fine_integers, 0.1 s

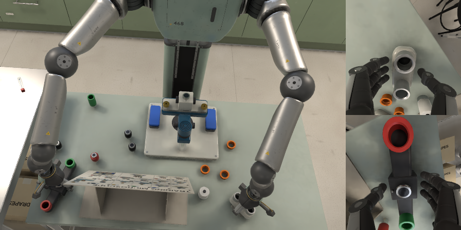R 610 -488 33, -1 0 -100, -27 -96 1, 76, tips 0 -47 145, 23 45 147, 0 46 147, -23 46 146. L 647 245 40, -1 -1 -100, 70 -72 0, 64, tips 0 41 145, 23 -40 146, 0 -41 147, -23 -39 146. Base. Camera 983 -72 1182, -54 2 -84, -5 100 5
60991,-48768,3264,31078,-4237,-104,7569,0,-4716,14523,2303,4543,14658,0,4623,14679,-2303,4588,14645,64713,24472,4033,29072,11773,-152,6398,0,4107,14479,2303,-3952,14629,0,-4061,14686,-2303,-3935,14650,0,0,0

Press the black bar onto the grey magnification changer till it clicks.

60941,-48739,2868,31087,-4233,-80,7562,0,-4719,14519,2303,4577,14659,0,4587,14679,-2303,4623,14645,64679,24439,3701,29065,11775,-94,6441,0,4143,14480,2303,-3987,14631,0,-4026,14683,-2303,-3971,14653,1,-3,-2
